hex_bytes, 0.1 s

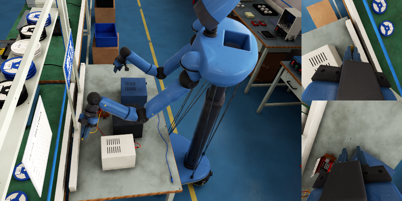R -161 1140 1523, -28 92 27, 70 0 71, 30. L -274 1095 831, -22 85 -48, -91 0 42, 8. Base. Camera 1352, 6 69 72, 100 -9 0

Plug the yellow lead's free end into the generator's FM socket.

800800800800800800AD582780E7A07CD82B845FFF800800800
